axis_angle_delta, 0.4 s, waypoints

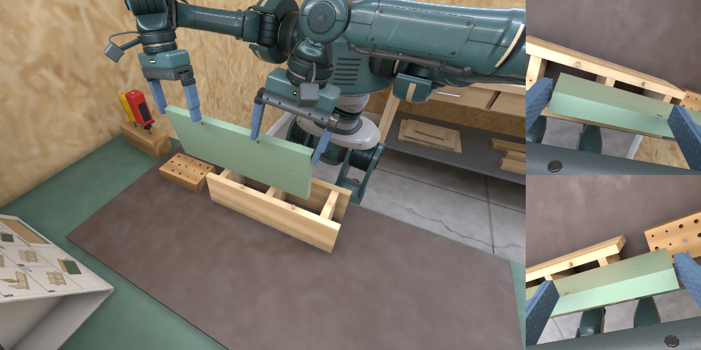R 465 -167 1145, 11 18 -98, 3 -98 -18, 110. L 420 87 1144, 17 -15 -97, 28 -94 19, 110. Base. Camera 735 294 1429, -55 -46 -70, -62 78 -2

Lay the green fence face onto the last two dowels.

right position: -7.8 0.0 0.2; rotation: 0.12 0.99 0.04 7.3
left position: -7.5 -2.0 0.2; rotation: -0.49 0.87 0.02 7.7
base: 0.0 0.0 0.0
